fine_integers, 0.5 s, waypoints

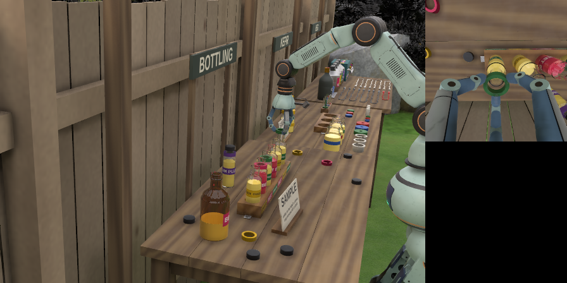R 534 -113 189, 0 1 -100, 50 86 1, 41, tips 0 -28 146, 25 14 146, -24 14 146. Base. Camera 153 1870 743, 31 -90 -30, -94 -34 4
53450,-11339,18873,-8170,-30329,-100,4051,0,-2810,14602,2513,1399,14610,-2440,1354,14609,0,0,0

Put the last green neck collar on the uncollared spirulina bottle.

53454,-11349,17601,-8171,-30335,-106,2583,0,-1871,14271,1222,687,14101,-1140,509,14032,-4,23,0
